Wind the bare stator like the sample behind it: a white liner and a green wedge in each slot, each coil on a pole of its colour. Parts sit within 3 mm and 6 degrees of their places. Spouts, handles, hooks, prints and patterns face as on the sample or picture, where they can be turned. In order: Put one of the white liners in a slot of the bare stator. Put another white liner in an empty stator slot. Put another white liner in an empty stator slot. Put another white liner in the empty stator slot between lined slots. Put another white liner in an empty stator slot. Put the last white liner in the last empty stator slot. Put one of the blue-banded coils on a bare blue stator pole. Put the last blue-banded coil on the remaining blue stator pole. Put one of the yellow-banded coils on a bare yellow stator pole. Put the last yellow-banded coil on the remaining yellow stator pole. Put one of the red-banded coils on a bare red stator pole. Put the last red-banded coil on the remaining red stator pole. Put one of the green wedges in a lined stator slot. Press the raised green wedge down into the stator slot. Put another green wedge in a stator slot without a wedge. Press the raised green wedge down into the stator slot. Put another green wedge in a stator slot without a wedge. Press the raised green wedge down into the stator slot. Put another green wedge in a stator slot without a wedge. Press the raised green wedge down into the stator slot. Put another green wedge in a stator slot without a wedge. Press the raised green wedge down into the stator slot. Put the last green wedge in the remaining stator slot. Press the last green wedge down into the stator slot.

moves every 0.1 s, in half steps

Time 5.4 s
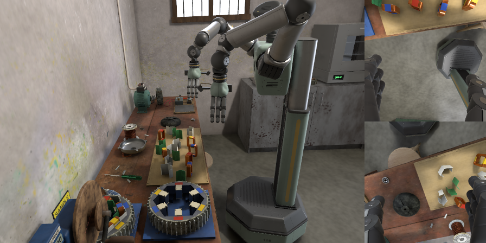C522 R515597600501600500478500402126t500425645i523574647m500574647r477574647e558505659 L538595502500600500521500598126t500576645i523426647m500426647r477426647e603491480

R504498502 L503498500
Ri500503499r500503499
Ri500511495r500511495
R501498502i500517491r500517491 L502498503
Ri500521487r500521487
Ri500517489r500517489
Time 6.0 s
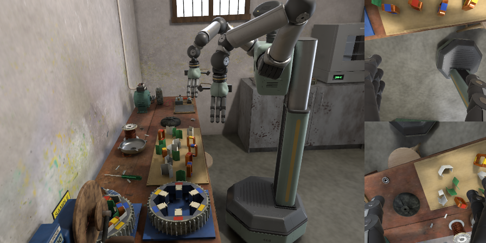C522 R515597600501600500478500402126t500425645i523592637m500574647r477592637e559505659 L537595502500600500521500598126t500576645i523426647m500426647r477426647e603491480

Ri500512492r500512492
Ri500508494r500508494
hold
hold
R503494500 L503494500
R503484500e499488498 L503484500e497486500
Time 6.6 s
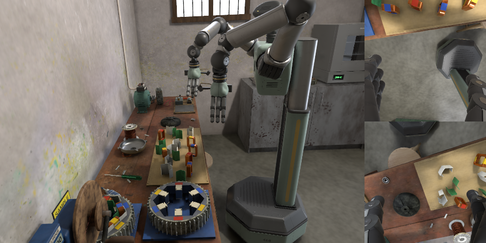C522 R515596600501600500478500402126t500424645i523602629m500574647r477602629e559505659 L538595502500600500521500598126t500576645i523426647m500426647r477426647e603491480

R504470502e499472498 L503468500e494470499
R504458502e499460498 L502456503e494460499
R502450503e502456496 L502448503e500456503
R502448503e502456496 L504450502e500458503
R503454500e500460497 L503454500e497458500
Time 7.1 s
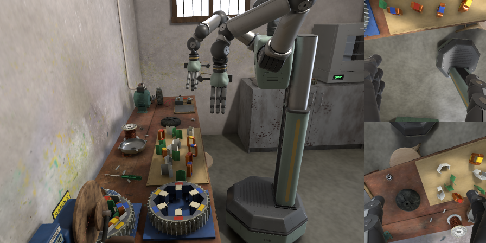C522 R515585600501600500478500402126t500424645i523603629m500574647r477603629e559494659 L537583502500600500521500598126t500576645i523426647m500426647r477426647e604481480

R503460500e498462497 L504460502e494460499
R501456502e499460496 L501456502e496458501
R502456503e500460497 L503456500e496460501
R504458502e499462498 L504458502e496460498
R504460502e498460497 L504458502e494460499
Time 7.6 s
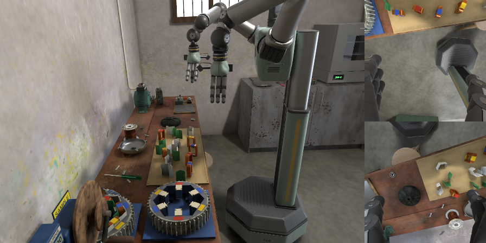C522 R515574600501600500478500402126t500424645i523603629m500574647r477603629e559483659 L538572502500600500521500598126t500576645i523426647m500426647r477426647e604470480

R504460502e498462497 L502458503e494460499
R503458500e498462497 L501460502e494460499
R503464500e498464497 L503464500e493462497
R504474502e495470496 L504474502e489468495
Re496486498 L504486502
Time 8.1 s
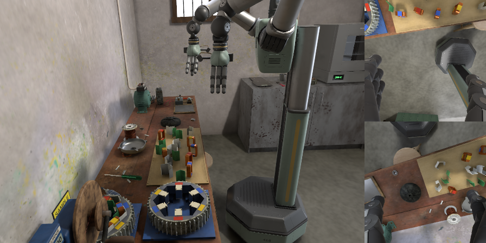C522 R515565600501600500478500402126t500424645i523603629m500574647r477603629e559473659 L537563502500600500521500598126t500576645i523426647m500426647r477426647e604459480

hold
hold
R501496502
hold
hold
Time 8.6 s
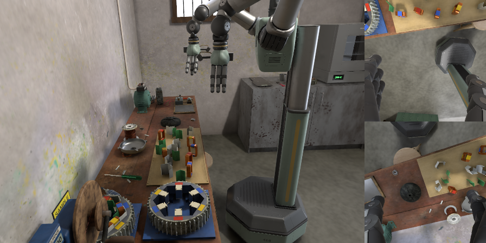C522 R515564600501600500478500402126t500424645i523603629m500574647r477603629e558473659 L538562502500600500521500598126t500576645i523426647m500426647r477426647e604459480

B500502501
B501507502
B502513504
B504519507
B505524509
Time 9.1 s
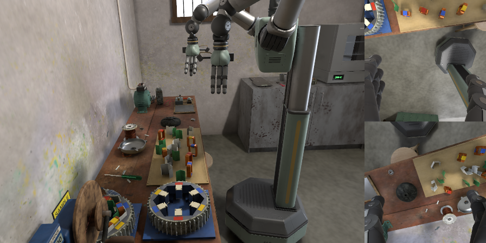C522 R513564592501600500480500402126t500424645i523603629m500574647r477603629e556473653 L537562495500600500520500598126t500576645i523426647m500426647r477426647e603459475

B505529510
B505534511
L504498502 B506539513
B507542515
B508546517
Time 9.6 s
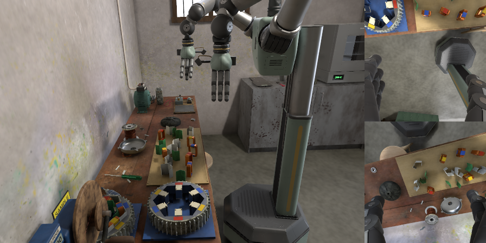C522 R506564566501600500485500401126t500424645i523603629m500574647r477603629e546473631 L534562470500600500515500599126t500576645i523426647m500426647r477426647e601459455

B508551518
B509554518
B509556519
B509558520
B509562521
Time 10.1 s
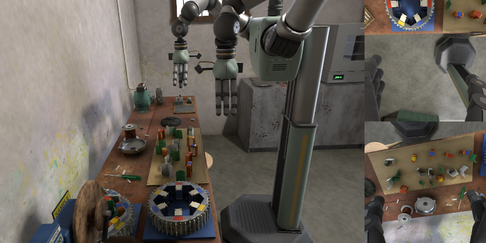C522 R497564528501600500492500400126t500424645i523603629m500574647r477603629e533473596 L532562434500600500507500600126t500576645i523426647m500426647r477426647e601459424

B510561521
B510562522
B510564523
B510563522
B510562522
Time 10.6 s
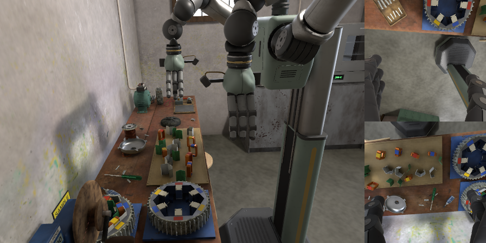C522 R491564483501600500500500400126t500424645i523603629m500574647r477603629e521473555 L534562393500600500499500600126t500576645i523426647m500426647r477426647e603459390

B510562521
B510562521
B510559520
B509556520
B508553519
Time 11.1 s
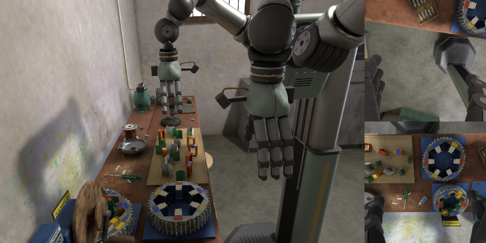C522 R488564442501600501508500400126t500424645i523603629m500574647r477603629e513473515 L539562355500600500491500600126t500576645i523426647m500426647r477426647e608459356

B508549517
B508546516
B507542515
B506537513
B505533511
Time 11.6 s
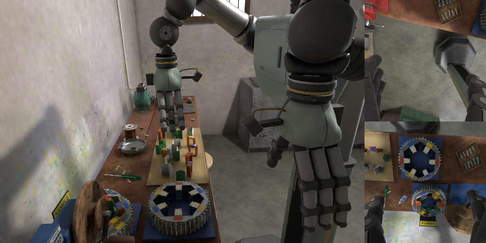C522 R489564412501600501514500401126t500424645i523603629m500574647r477603629e509472485 L544562328500600500486500599126t500576645i523426647m500426647r477426647e613459332

B505528509
B504523508
B503517506
B502512504
B501507503
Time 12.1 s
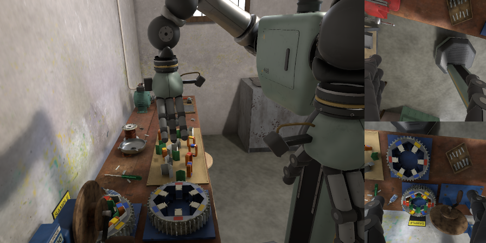C522 R490564399501600501516500401126t500424645i523603629m500574647r477603629e507472471 L546562317500600500483500599126t500576645i523426647m500426647r477426647e616459321

hold
hold
hold
hold
hold
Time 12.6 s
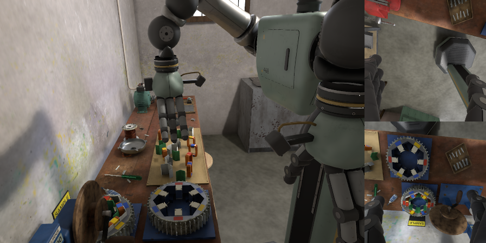C522 R490564399501600500517500401126t500424645i523603629m500574647r477603629e507473470 L547562316500600500483500599126t500576645i523426647m500426647r477426647e616459320

R503510500500504500500t500501500m500499500
R502524503500508500500t500505500m500495500
R500544507498512501500t500508500m500492500
R499564513497518500500t500510500m500490500
R498584518497522500500t500510500m500490500
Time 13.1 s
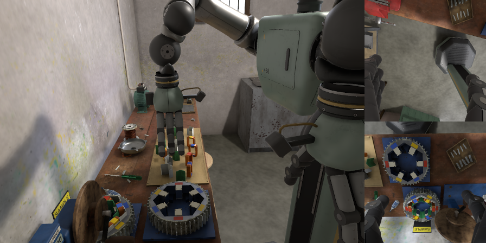C522 R490574399501600500507500400116t500432645i523603629m500565647r477603629e503479471 L547562316500600500483500599126t500576645i523426647m500426647r477426647e616459320

R497596524496526501500t500509500m500490500e468558513
R497604534497530502500t500507499m500489499
R495600545497532502500t500506499m500489499
R493592556496530501500t500506500m500489500
R490586569496530501500t500507500m500489500
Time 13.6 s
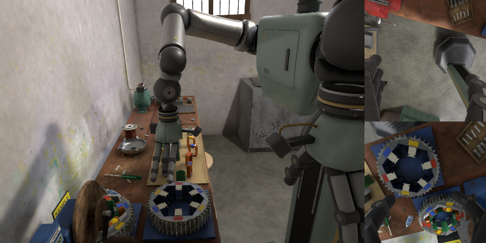C522 R488601409500600497479497402089t500443645i523603629m500550646r477603629e494496479 L547562316500600500483500599126t500576645i523426647m500426647r477426647e616459320

R489576577497530502500t500508500m500489500e479548560
R488570587497530502500t500509500m500488500e485538565
R489562594497530502500t500509500m500488500
R487552598497530502500t500509500m500488500
R486542604498530501500t500509500m500488500
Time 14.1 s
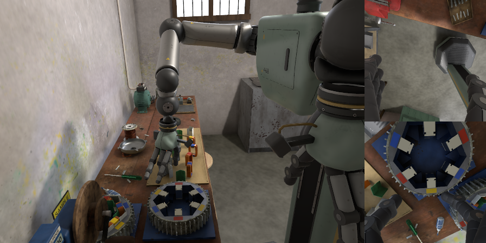C522 R483620435497600494450493414059t500454645i523603629m500531647r477603629e490507499 L547562316500600500483500599126t500576645i523426647m500426647r477426647e616459320

R484534605498530501500t500509500m500488500e507520589
R483528608497530502500t500509500m500488500e515510593
R483522608497528502500t500510500m500490500e523524604
R485516609498530501500t500511500m500495500e531532608
R484514612498530501500t500512500m500497500e538522601
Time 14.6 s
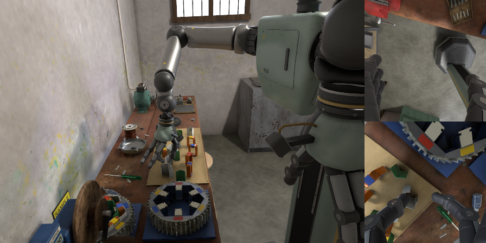C522 R478627464494600493428491432032t500467645i523603629m500517647r477603629e495513527 L547562316500600500483500599126t500576645i523426647m500426647r477426647e616459320

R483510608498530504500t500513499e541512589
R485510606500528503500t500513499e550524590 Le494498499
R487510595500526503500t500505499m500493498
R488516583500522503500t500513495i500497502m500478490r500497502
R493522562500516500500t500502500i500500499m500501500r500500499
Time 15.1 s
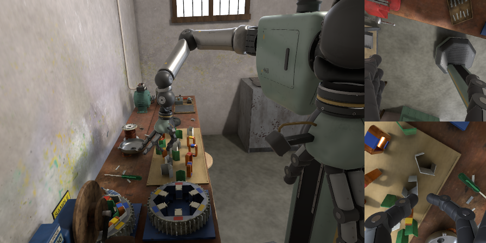C522 R474631490490599494413488451005t500482643i523601631m500505642r477601631e508518549 L547562316500600500483500599126t500576645i523426647m500426647r477426647e616459320

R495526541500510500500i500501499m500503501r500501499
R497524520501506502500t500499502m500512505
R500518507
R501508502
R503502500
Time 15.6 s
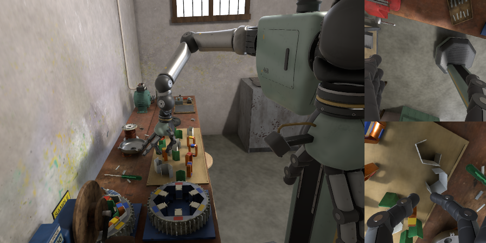C522 R473636494489599495412488454016t500482645i523603629m500515646r477603629e510521551 L547562316500600500483500599126t500576645i523426647m500426647r477426647e616459320

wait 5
R503498500
hold
hold
R495498496
R484496492
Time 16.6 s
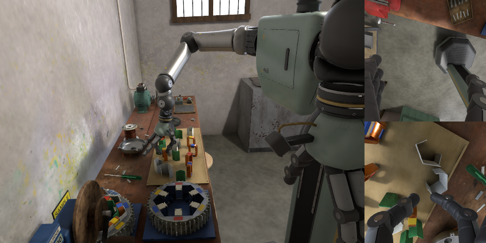C522 R473636493489599495412488454016t500482645i523603629m500516647r477603629e509522551 L547562316500600500483500599126t500576645i523426647m500426647r477426647e616459320

R470498485497502500500
R460500479
R462508478e472504461
R468514483
R481514491
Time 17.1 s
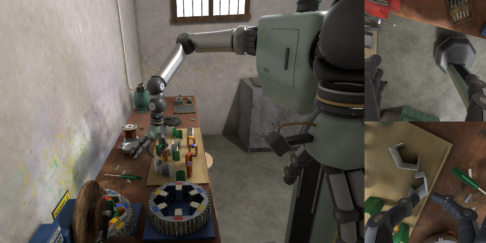C522 R464637489490599494411488455016t500482645i523603629m500516647r477603629e504522544 L547562316500600500483500599126t500576645i523426647m500426647r477426647e616458320

R496512498500502500500
R503506500
hold
R501498502
hold
hold
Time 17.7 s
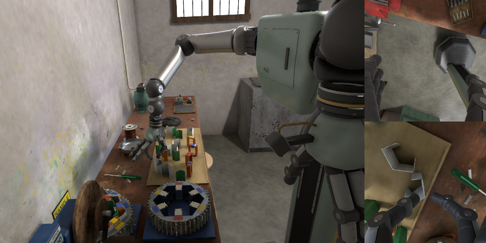C522 R463640488490599494411488456016t500482645i523603629m500516647r477603629e503524543 L547562316500600500483500599126t500576645i523426647m500426647r477426647e616458320

hold
R501514502501500502500
R501528502501498502500
R503530500
R503522500
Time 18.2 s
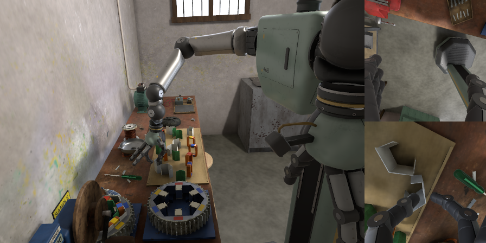C522 R463645488489599495411488455016t500482645i523603629m500516647r477603629e503526541 L547562316500600500483500599126t500576645i523426647m500426647r477426647e616458320

R503510500
hold
R501498502
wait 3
Rt500503500m500497500
Rt500505500m500495500
hold
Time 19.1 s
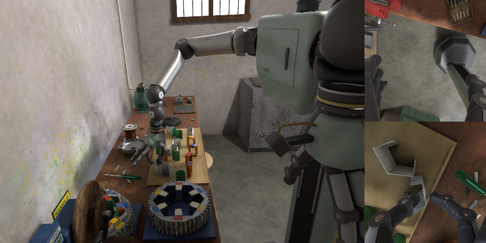C522 R463646488489599495411488455014t500483645i523603629m500515647r477603629e503527541 L547562316500600500483500599126t500576645i523426647m500426647r477426647e616458320

Rt500505500m500495500
Rt500505500m500495500
Rm500495500
Rt500505500m500495500
Rt500505500m500496500
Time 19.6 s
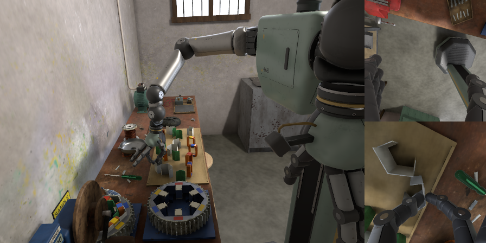C522 R463646488489599495411488455000t500490645i523603629m500507647r477603629e503527541 L547562316500600500483500599126t500576645i523426647m500426647r477426647e616458320

Rt500501499m500497498
Rt500505497i500496503m500490494r500496503
Rt500509495i500494505m500483491r500494505
Rt500511494i500494505m500482490r500494505
Ri500494505m500483491r500494505
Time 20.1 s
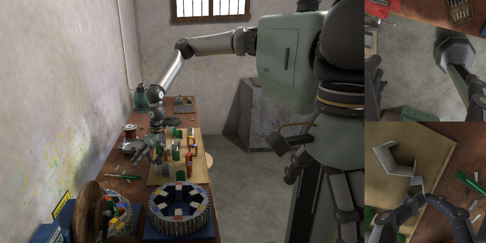C522 R463646488489599495411488455000t500492644i523598633m500505646r477598633e503527541 L547562316500600500483500599126t500576645i523426647m500426647r477426647e616458320

R503494500i500494505r500494505
R503488500i500493505r500493505
R501474502i500493504r500493504
R501460502i500493504r500493504
R502446499i500493504r500493504e503470508
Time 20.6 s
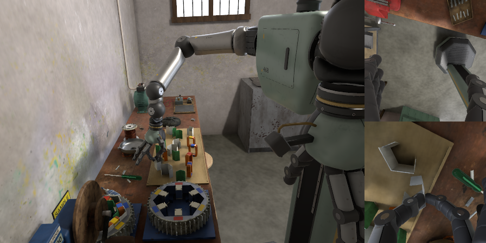C522 R463642488489599495411488455000t500492644i523589639m500505646r477589639e503525543 L547562316500600500483500599126t500576645i523426647m500426647r477426647e616458320

R502432499i500493504r500493504e505460511 Le497504500
R505424487500494503500i500493504r500493504e503458505
R512424462501480504500
R518436436501470504500
R523460412501464504500
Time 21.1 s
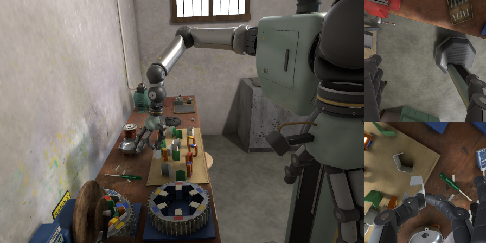C522 R465622480487599493419485444000t500492644i523580644m500505646r477580644e503514543 L547562316500600500483500599126t500576645i523426647m500426647r477426647e617459320

R525482401501462504500e465486437
R524492397499462506500
R527498400499464506500
R527500400499464506500
R527498400497464507500e474500425
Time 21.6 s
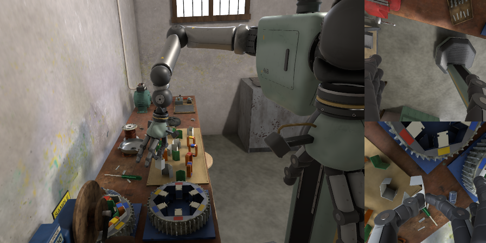C522 R471620452485598488444482419000t500492644i523580645m500505646r477580645e495513525 L547562316500600500483500599126t500576645i523426647m500426647r477426647e616459320

R527498400496464505500e477502423
R527498397496462505500e480506421
R526500398496462505500e485506420
R526500403495464506500e490504424
R526500405495464506500
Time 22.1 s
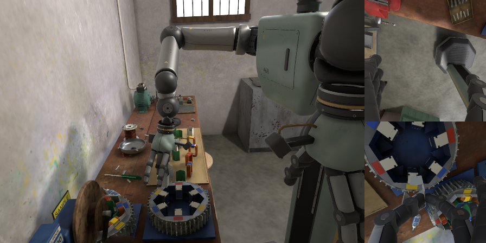C522 R478620424486597480476477406000t500492644i523580645m500505646r477580645e490514504 L547562316500600500483500599126t500576645i523426647m500426647r477426647e616459320

R524502409496466505500
R522508420495470503500
R517516438497476502500
R511522457497482502500
R508524477497488502500
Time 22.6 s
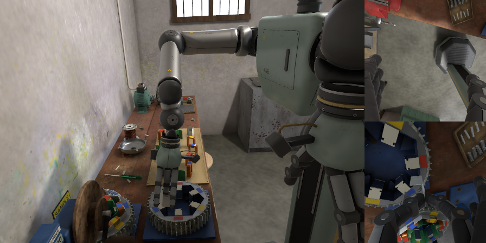C522 R483623405489596475500474403000t500492644i523580645m500505646r477580645e490518488 L547562316500600500483500599126t500576645i523426647m500426647r477426647e616459320

R504522492e501512487
R503514500
hold
hold
hold
hold
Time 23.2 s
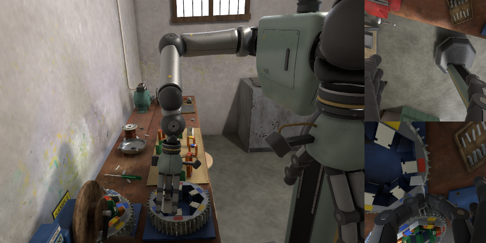C522 R484627402489596473504473404000t500492644i523580645m500505646r477580645e490520487 L547562316500600500483500599126t500576645i523426647m500426647r477426647e616459320

hold
R501498504
hold
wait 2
R502506503499500498500
R502514506498500497500
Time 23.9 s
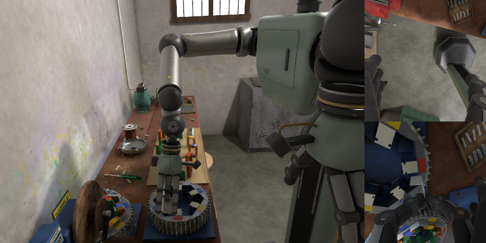C522 R484628403490596473504473404000t500492644i523580645m500505646r477580645e490520487 L547562316500600500483500599126t500576645i523426647m500426647r477426647e616459320

R502514506
R502508503
R502504503502498499500
R503502505507498495500
R502500503514500492500
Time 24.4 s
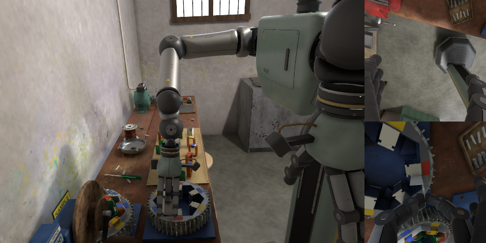C522 R484631404493597476504476403000t500492644i523580645m500505646r477580645e490522487 L547562316500600500483500599126t500576645i523426647m500426647r477426647e616459320

R500500497520500490500
R497500492525500487500
R496500491524500485500
R498504494514500492500
R499510498506500498500
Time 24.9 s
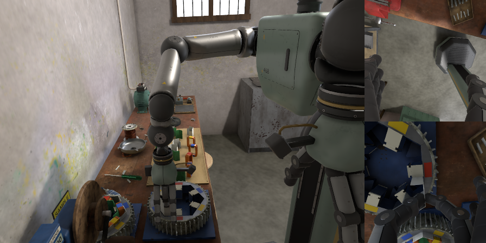C522 R483632402502600493502493400000t500492644i523580645m500505646r477580645e493522471 L547562316500600500483500599126t500576645i523426647m500426647r477426647e616459320

hold
hold
R502500503
hold
R503502500
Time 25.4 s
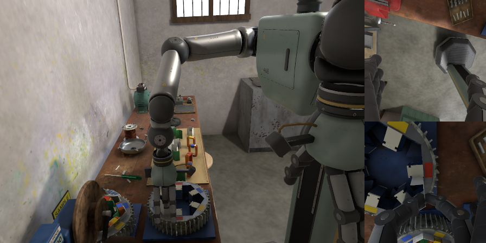C522 R483633402502600493502493400000t500492644i523580645m500505646r477580645e493523470 L547562316500600500483500599126t500576645i523426647m500426647r477426647e616459320

R501510502502500499500
R501520502504500499500
R501526502
R501530504
R501530504
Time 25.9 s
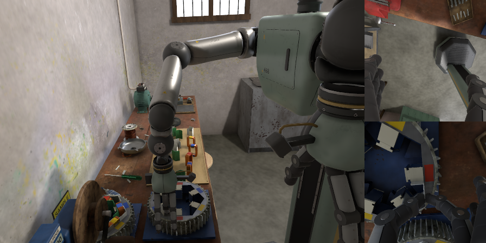C522 R483639401502600495502495400000t500492644i523580645m500505645r477580645e494526467 L547562316500600500483500599126t500576645i523426647m500426647r477426647e616459320

R501526504e506514491
R502518503e505508489
R502512503
hold
hold
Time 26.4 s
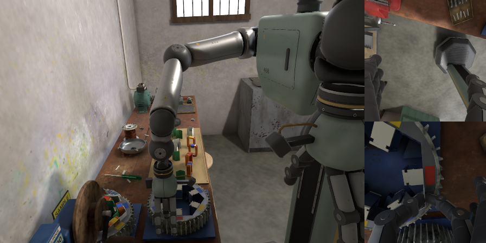C522 R483642401502600495502495400000t500492644i523580645m500505645r477580645e495528466 L547562316500600500483500599126t500576645i523426647m500426647r477426647e616459320

R501498502
Rt500511495i500499500m500484492r500499500
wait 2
R502500503t500509496i500499500m500486494r500499500
Rt500504499m500494498
Rt500499500i500501500m500500499r500501500
R502498503i500501500m500501500r500501500
Rt500499500m500501500
R501496502
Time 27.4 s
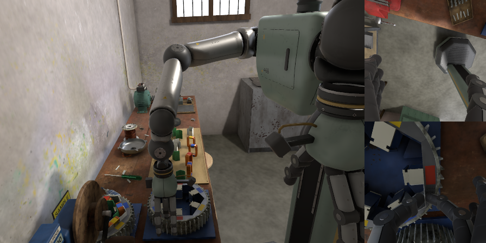C522 R483642402502600495502495400000t500490644i523579645m500507646r477579645e495528466 L547562316500600500483500599126t500576645i523426647m500426647r477426647e616459320

R501486502t500498500m500502500
R502472503500498500500t500493500i500505497m500507500r500505497
R502454516500494500500t500491500i500514492m500509500r500514492
R500442532500488500500t500493500
R501448563497480500500t500497501i500513491m500504501r500513491
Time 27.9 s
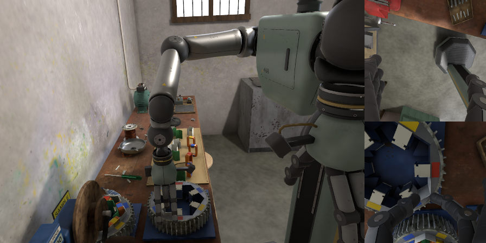C522 R483633405503600496507495400013t500483644i523589639m500514646r477589639e493522471 L547562316500600500483500599126t500576645i523426647m500426647r477426647e616459320

R500462593497472500500i500512491r500512491e482450584
R500478613500468500500
R500490610500468500500
R501498588499474498500i500503497r500503497
R502500568499482498500
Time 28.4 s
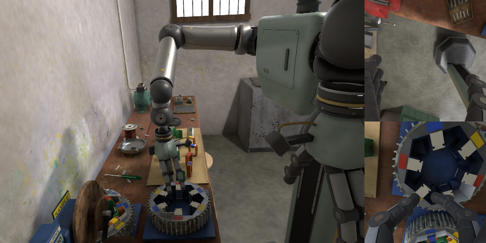C522 R483628433504600494535493407016t500482645i523601630m500516647r477601630e490512495 L547562316500600500483500599126t500576645i523426647m500426647r477426647e616459320

R502500558500484500500
R499498557500484500500e503486539
R499498557500484500500i500501500r500501500
R501500560500484500500e506500550
R501500560499484498500e508512556
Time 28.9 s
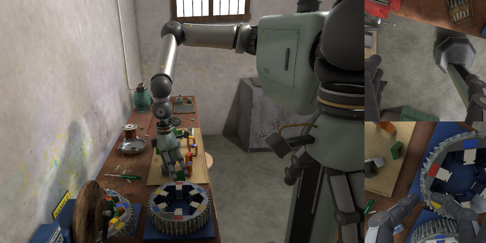C522 R482628448505600495549493413016t500482645i523603628m500516647r477603628e491510508 L547562316500600500483500599126t500576645i523426647m500426647r477426647e616459320

R500498559499484498500e510508555
R502498558500484500500
R502500558500484500500e513504550
R501500556498486501500e516512557
R502500558500486500500e516506550
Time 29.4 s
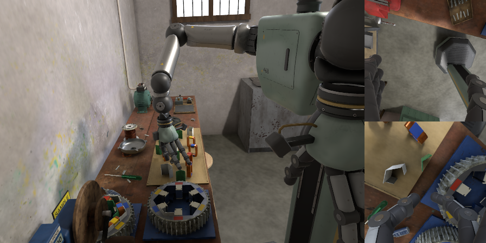C522 R482628462506600494560492421016t500482645i523603629m500516647r477603629e494512524 L547562316500600500483500599126t500576645i523426647m500426647r477426647e616459320

R500498559500484500500e519510550
R500500559499484498500e522516555
R502500558499484498500e522510548
R503498559500484500500e524508547
R502498558500484500500e526512550
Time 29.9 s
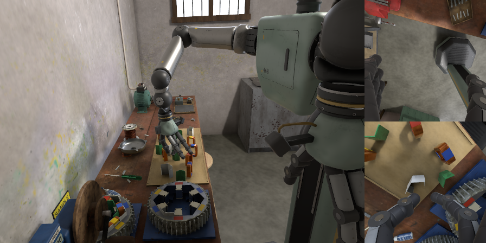C522 R482628479507600495573491432016t500482645i523603629m500516647r477603629e501514538 L547562316500600500483500599126t500576645i523426647m500426647r477426647e616459320

R500500559500484500500
R500500559500484500500
R501498556500484500500e526506536
R501498556500484500500e529514541
R500498559499484498500e528508536
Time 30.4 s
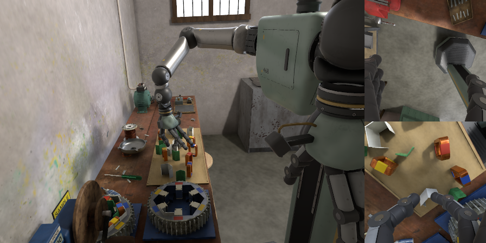C522 R482628493508600495581491443016t500482645i523603629m500516647r477603629e509516550 L547562316500600500483500599126t500576645i523426647m500426647r477426647e616459320

R500500559499484498500e524498527
R502500558500484500500e524496527
R503498556500484500500e528508529
R501498556500484500500e529514531
R502500558500484500500
